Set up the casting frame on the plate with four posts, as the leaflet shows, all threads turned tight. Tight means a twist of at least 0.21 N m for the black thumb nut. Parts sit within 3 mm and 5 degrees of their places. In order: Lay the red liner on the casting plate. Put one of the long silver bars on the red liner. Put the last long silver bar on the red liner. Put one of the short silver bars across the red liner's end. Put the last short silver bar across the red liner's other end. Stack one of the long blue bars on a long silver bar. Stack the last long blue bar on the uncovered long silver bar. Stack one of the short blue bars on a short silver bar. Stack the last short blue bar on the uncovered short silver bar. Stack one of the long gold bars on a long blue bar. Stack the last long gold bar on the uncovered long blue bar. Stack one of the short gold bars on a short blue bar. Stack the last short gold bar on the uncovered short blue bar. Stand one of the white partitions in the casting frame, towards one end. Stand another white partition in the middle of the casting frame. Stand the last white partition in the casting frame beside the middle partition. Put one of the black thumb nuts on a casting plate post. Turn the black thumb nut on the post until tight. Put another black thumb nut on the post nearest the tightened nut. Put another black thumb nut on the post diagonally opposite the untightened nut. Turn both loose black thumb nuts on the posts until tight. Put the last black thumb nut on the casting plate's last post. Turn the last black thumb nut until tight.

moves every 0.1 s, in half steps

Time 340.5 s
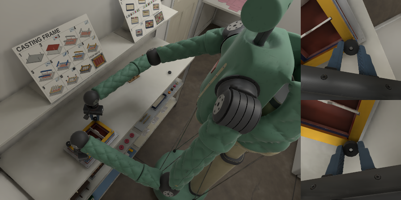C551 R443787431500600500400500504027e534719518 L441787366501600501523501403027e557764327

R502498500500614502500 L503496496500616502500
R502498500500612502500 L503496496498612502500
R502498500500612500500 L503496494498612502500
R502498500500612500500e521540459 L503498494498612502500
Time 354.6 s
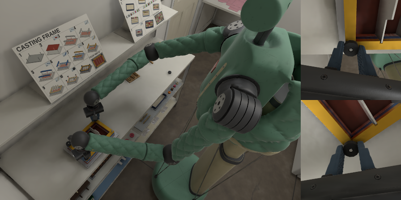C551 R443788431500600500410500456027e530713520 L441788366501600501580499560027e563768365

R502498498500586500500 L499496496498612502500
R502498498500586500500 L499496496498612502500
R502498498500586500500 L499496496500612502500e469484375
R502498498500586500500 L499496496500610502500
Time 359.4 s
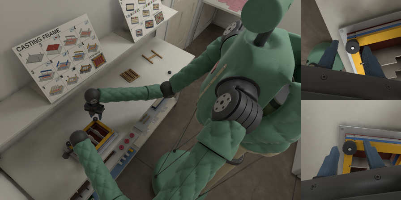C551 R445784433500600500597500475048e561753478 L441783364500600500452500588048e522715268

R548474549 L500468488500454500500
R562478566e542518550 L501474484500444500500
R575492580e556520563 L501484484500444500500
R586502590500500500503e570522565 L500492486500450500497
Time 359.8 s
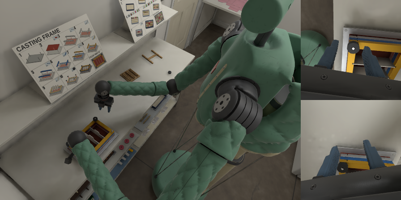C551 R459781448500600500597500475048e572758488 L440779361500600501422500562048e524716267

R591508595e580520567 L502496490500462500497
R591510595e582516565 L503498494498476500497
R589510595e582510563
R589508595e584506563 L500498500500498500500
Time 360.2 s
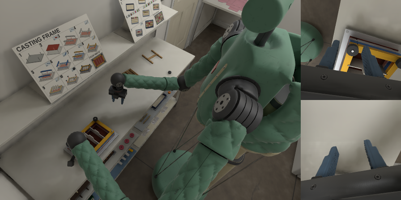C551 R478783468500600500597500475051e593762503 L441779360501600500413501550045e526718267

R591508595e586500564
R591510595e587496562
R591510595e589492562
R591508595500500500497e591486560
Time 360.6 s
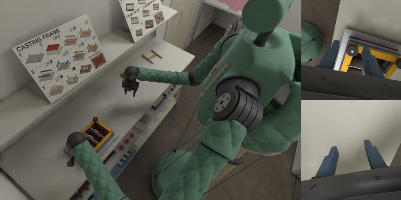C551 R495785486500600500597500475051e614762517 L440779360501600500413500550045e526718267

R591508597e593480561
R591510597e593476559
R591510595500502498500e592472555
R593510595e594466553
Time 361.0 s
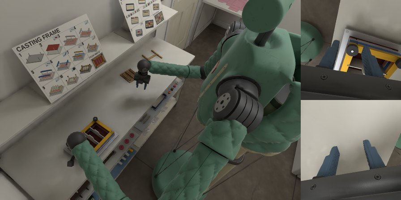C551 R517788509500600500597500474048e637756531 L440779360501600500413500550045e526718267

R589510593e591460550
R587510592
R587510592
R591510595
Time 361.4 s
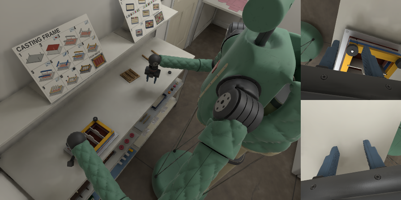C551 R536790529500600500597500474048e659746541 L440779360501600500413500550045e526718267

R589510593e588442540
R591510595
R591512595
R589512593
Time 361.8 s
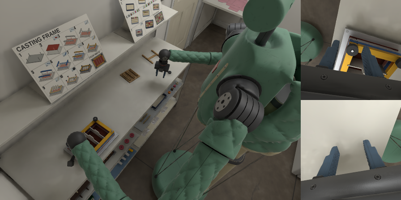C551 R556793550500600500597500474048e680733548 L440779360501600500413500550045e526718267

R587512592
R583512585
R572512574e549456513
R555508556e533466510
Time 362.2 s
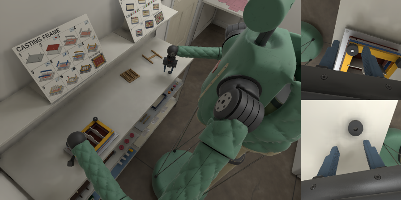C551 R572796567500600499597500474048e695721550 L441779360501600500413500550045e526718267

R536506539e519480505
R523502522e508490503
R513500508e502496502
hold
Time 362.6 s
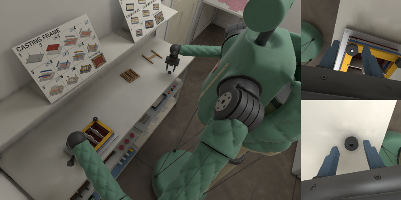C551 R576797572500600500597500474048e698718551 L440779360501600500413501550045e526718267

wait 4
R500498498
hold
hold
hold
R503502496
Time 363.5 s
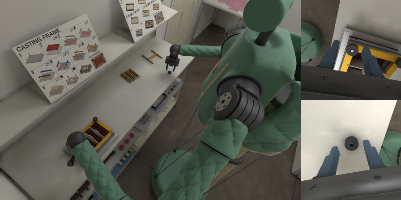C551 R576797572500600500597500474048e698718551 L440779360501600500413501550045e526718267

R503508496
R503516496
R503520496
R501518496
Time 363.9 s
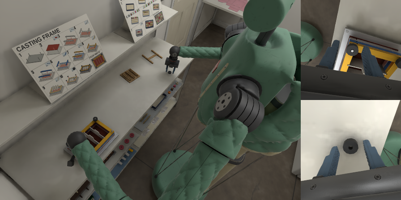C551 R576801571500600500596500474048e698719549 L440779360501600500413501550045e526718267

R500512498
hold
hold
R502498498502502500460
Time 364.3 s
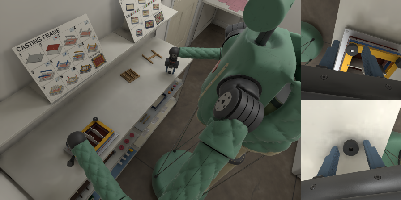C551 R576803571500600500597500474048e698720549 L440779360501600500413501550045e526718267

R502498498502502500460
R502496498500500502460
R502496500500500502490
R502498498500500500490
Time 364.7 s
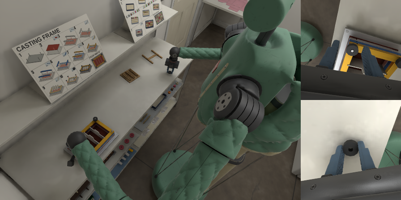C551 R576803571499600500596501473028e698720548 L440779360501600500413500550045e526718267

R500498498500500500490
hold
hold
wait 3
R502492498
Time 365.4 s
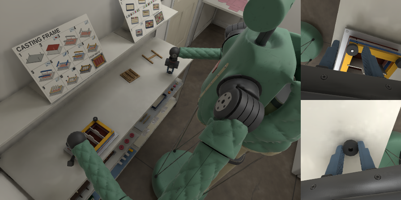C551 R576802571499600500596501473028e698720548 L440779360501600500413500550045e526718267

R500486498500498500500
R496480489500492500500
R489474480500482500500
R478470464500466500500
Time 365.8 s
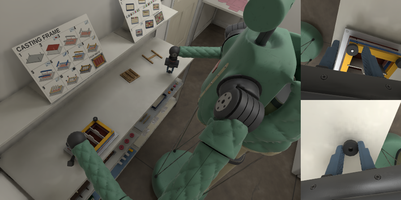C551 R574798568500600500599500483028e698718551 L440779360501600500413501550045e526718267

R467468447500452500500
R456472427500436500500e451474560
R448476414500424500500
R443478409498416500500
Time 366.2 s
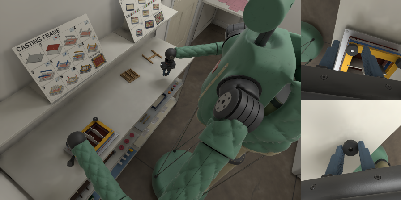C551 R564793552500600501594500533028e689713562 L440779360501600500413501550045e526718267

R441482407498414500500
R440484404498412500500
R440484402498412500500
R438484402498412500500
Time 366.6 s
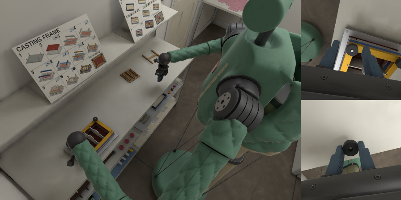C551 R551790532500600500554499584028e671714570 L440779360501600500413501550045e526718267

R440486402500412502500
R440488404500412502500
R440488404498412500500
R440488404498414500500
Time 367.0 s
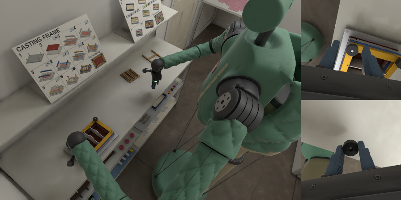C551 R537788511500600500490500599028e651723570 L440779360501600500413501550045e526718267

R439488406500414500500
R441488407500414500500
R440488404498412500500
R441488407498414500500
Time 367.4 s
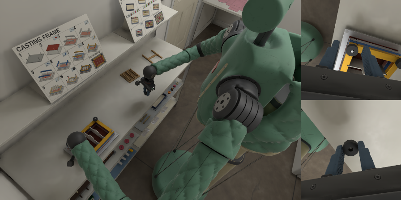C551 R523786490500600500431500572028e628730566 L440779360501600500413501550045e526718267

R441488407500412500500
R441488407500414502500
R441488407498414500500
R441488407498414500500
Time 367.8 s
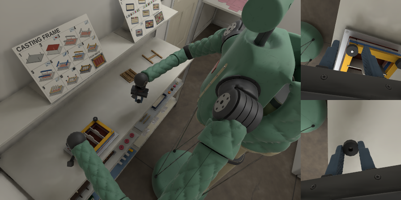C551 R510784469500600500401500514028e603733559 L440779360501600500413501550045e526718267

R441488409500414500500
R443490409500414500500
R440488404498410502500
R440488404498410502500
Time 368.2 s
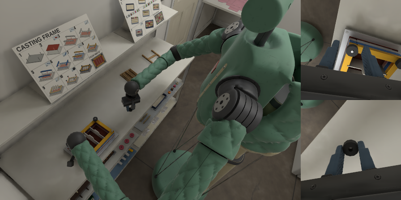C551 R496783449500600500413500451028e577731550 L440779360501600500413501550045e526718267

R439488406500412500500
R441490407500412500500
R441492409498412500500e396472431
R443494409498414500500
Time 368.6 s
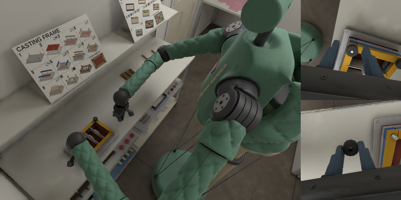C551 R483782428500600500462500407028e553725537 L440779359501600500413501550045e526718267

R446496413500420502500
R453498429500432502500
R465500445498446500500
R474500461498460500500
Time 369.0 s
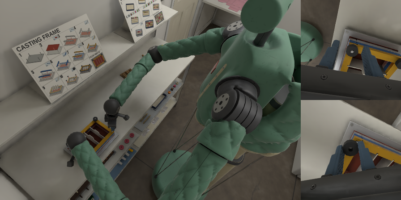C551 R473782413500600500509500400028e537719524 L440779359501600500413501550045e526718267

R488498478500476500500
R496496489500488502500
hold
hold
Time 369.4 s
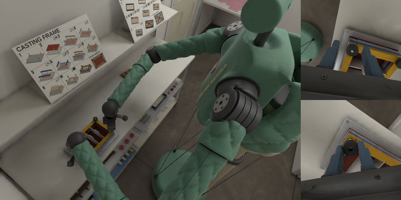C551 R471782411499600500517501402028e534717521 L440779360501600500413500550045e526718267

hold
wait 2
R503498505
hold
hold
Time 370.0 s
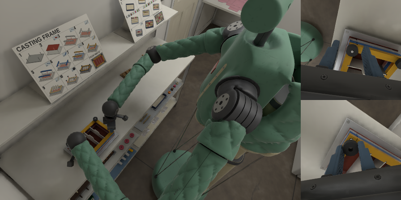C551 R471782411500600500517501401028e534717521 L440779359501600500413500550045e526718267

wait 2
R502498500
R502500500
R502504500498500500500
R504506501
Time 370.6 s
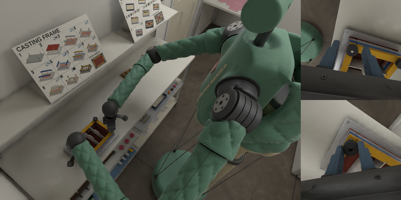C551 R471783411500600500517500401028e534717521 L440779360501600500413500550045e526718267

R504508501
R504508501
R502504500
R502500502
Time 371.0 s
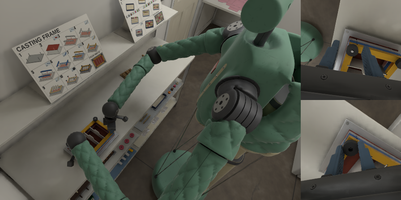C551 R472785411500600500517500401028e535718521 L440779360501600500413500550045e526718267

hold
hold
hold
R502506500500500500506
R502512500500508500500
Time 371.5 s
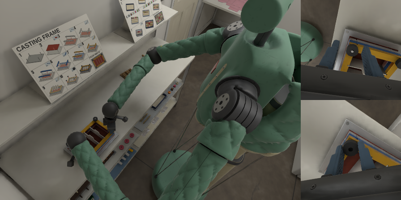C551 R472787411500600500516500401028e535718521 L440779360501600500413500550045e526718267

R504510501500550500500
R502504502500594500500
R502504502500614500500
R504504503500616500500
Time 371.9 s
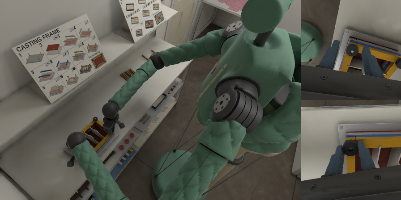C551 R472787411500600500452500412028e541727517 L440779360501600500413500550045e526718267

R504504501500620500500
R504504501500620500500e551566450
R504504501500618500500
R504504499500618502500
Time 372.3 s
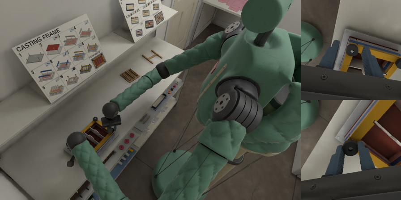C551 R472787412500600500402500481027e552740509 L440779360501600500413500550045e526718267

R502504498500616500506
R502504498500620500500
R502504498500618502500
R500504498500616502500
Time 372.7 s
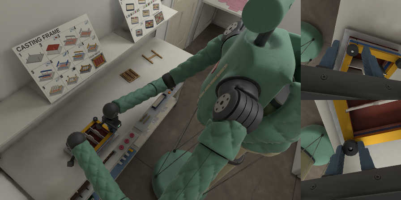C551 R472787412500600501423500563027e564752497 L440779359501600500413500550045e526718267

R500504498498618502500
R500504498498618502500
R498504498500616502500
R498502498500616502500
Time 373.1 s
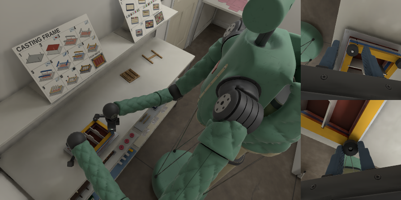C551 R473787411500600501499499600027e575760479 L440779359501600500413500550045e526718267

R498502498498610502500
R498502500498600502500
R498502500500598502500e516506442
R498502500500596502500e499498484
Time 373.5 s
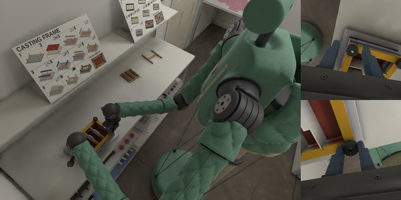C551 R472787411501600501567499574027e584764462 L440779359501600500413500550045e526718267

R498502502500594502500e492496499
R500502502500594502500e489496502
R500502502500594502500e489498504
R500502502500594502500e489496504
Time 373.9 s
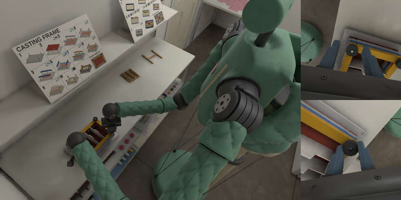C551 R472787411501600500599499513027e583764462 L440779360501600500413500550045e526718267

R500502502502594502500e495498491
R500502502502594502500e496498487
R500502502500594502500e493498495
R502502502500596502500e490496500
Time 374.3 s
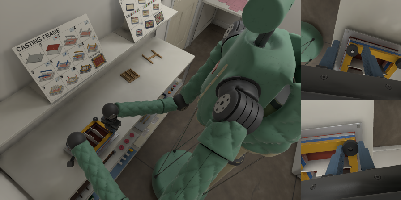C551 R472787411500600500588499453027e584764461 L440779359501600500413500550045e526718267

R502502502500572500500e489496502
R502502502500534500500
hold
hold
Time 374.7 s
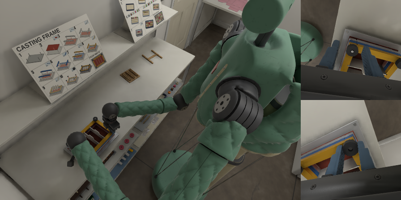C551 R472787411500600500569499427027e583764462 L440779360501600500413500550045e526718267

R502502500500500500512
hold
hold
hold
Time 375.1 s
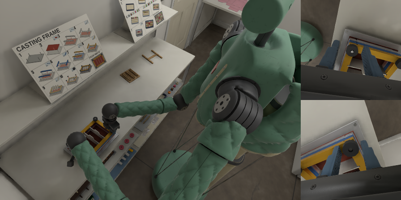C551 R471788411501600500569499428039e583764462 L440779360501600500413501550045e526718267

R504496503500494502500
R504494503500454502500e470490542
R504494503500410500500
R501496504500392500500e440474591
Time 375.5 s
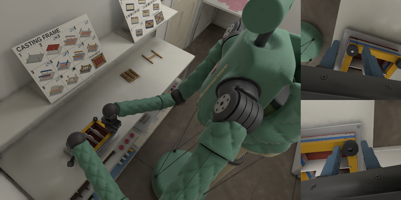C551 R472788411500600500593500464039e580763471 L440779359501600500413500550045e526718267

R501496504498388500500
R501496504498388500500e436462586
R502494502500386500500
R504494503500386500500
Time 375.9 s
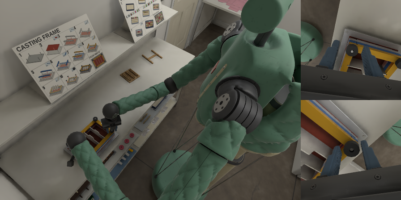C551 R472787411499600501589500545039e568756490 L440779360501600500413501550045e526718267

R504494501498386498500e438450566
R502496502498386498500
R502496502498388498500
R502496502498388500500e441442549
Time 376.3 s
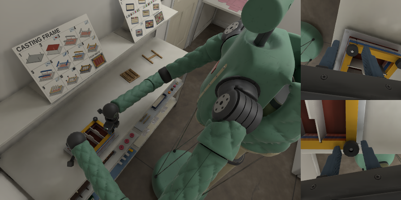C551 R472787411500600501524499597039e557745504 L440779360501600500413500550045e526718267

R502494502498388500500
R501496504498388498500
R502496500498386498500
R502496502498386500500e444438529
